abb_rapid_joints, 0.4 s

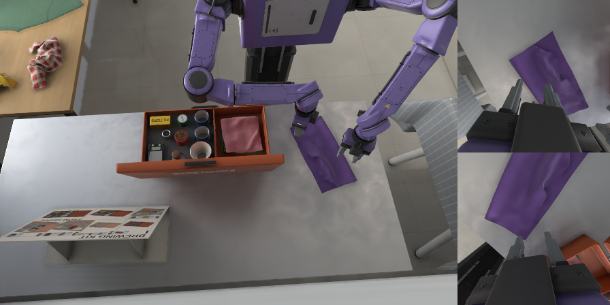R joints 75 20 90 107 -76 -100 57, 397 34 107, 3 10 -99, 87 -49 -2, 44. L joints 128 18 23 101 -40 -42 27, 519 180 106, 9 -4 -100, -44 -90 0, 44. Torso joints 836. Base. Camera 916 -259 1111, -40 2 -92, 7 100 -1
T_ROB_R: MoveAbsJ [75.1,20.2,89.7,106.7,-75.6,-100.0,56.6], vmax, fine, tool0;
T_ROB_R: g_MoveTo 43.9;
T_ROB_L: MoveAbsJ [127.9,18.4,23.5,101.4,-39.8,-41.9,27.3], vmax, fine, tool0;
T_ROB_L: g_MoveTo 44.5;
Set_torso [835.8];
Set_base [0.0,0.0,0.0];

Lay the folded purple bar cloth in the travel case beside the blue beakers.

T_ROB_R: MoveAbsJ [73.0,16.8,91.9,98.9,-75.8,-101.1,36.4], vmax, fine, tool0;
T_ROB_L: MoveAbsJ [127.7,24.3,24.8,106.6,-46.1,-42.0,13.7], vmax, fine, tool0;
